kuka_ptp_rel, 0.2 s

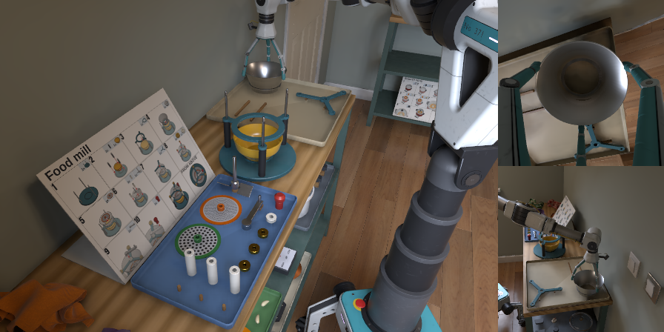R joints 51 85 -74 35 -73 74 -64, 313 -845 79, 0 0 -100, -98 -20 0, 175, tips 0 -93 199, 81 48 199, -84 50 198. Torso joints 457. Base. Camera 574 624 717, -11 -79 -61, -99 13 1

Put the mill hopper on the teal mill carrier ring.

PTP_REL {A1 2.53, A2 1.66, A3 1.16, A4 2.19, A5 -2.96, A6 2.36, A7 1.40}
GRIP(161.5)
